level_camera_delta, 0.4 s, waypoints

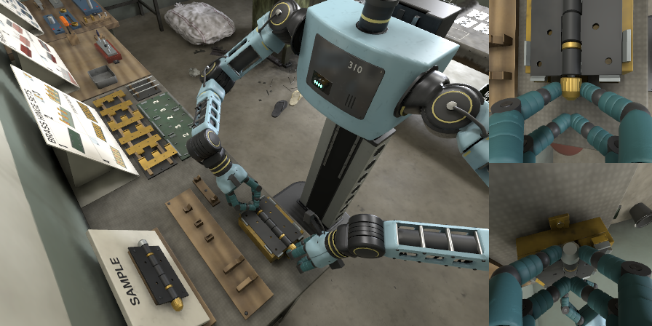R 27 684 389, 58 73 -37, 75 -30 59, 15, tips 19 -16 130, 19 15 130, -19 5 126, -19 -5 126. L 144 702 247, -44 89 14, 75 28 60, 15, tips 19 16 130, 19 -15 131, -19 -5 127, -19 6 127. Base. Camera 1565, 1 79 62, 100 -1 0

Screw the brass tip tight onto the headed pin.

R498503498514500483486t499522489i499467480m500480487r500521487 L500499501475501533485t500490496i500519492m500511496r500490496 B500500500
